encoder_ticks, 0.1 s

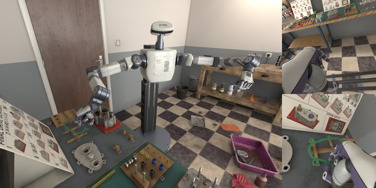R joints 34 79 -37 90 46 -102 111, 431 -644 899, 0 -1 -100, -29 -96 1, 4, tips 18 32 106, 18 59 108, 6 44 69, -9 40 61, -21 39 55. L joints 74 73 -63 85 116 -75 -24, 533 380 1025, -19 -24 -95, -77 64 -1, 41, tips 15 -8 124, 15 -85 126, 7 -44 74, -10 -40 66, -22 -39 60. Torso joints 670. Base. Camera 1119 -567 1379, -85 32 -41, 35 94 1
2429,2942,1626,3072,2566,893,3309,4,18,32,106,18,59,108,6,44,69,-9,40,61,-21,39,55,2887,2874,1333,3016,3368,1194,1772,41,15,-8,124,15,-85,126,7,-44,74,-10,-40,66,-22,-39,60,670,0,0,2048

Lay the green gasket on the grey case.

2446,2968,1648,3169,2595,804,3343,0,18,34,104,19,54,106,6,44,67,-10,40,59,-21,40,54,2887,2874,1333,3016,3368,1195,1772,41,15,-9,124,15,-85,126,7,-44,75,-10,-40,66,-21,-39,60,670,0,0,2048
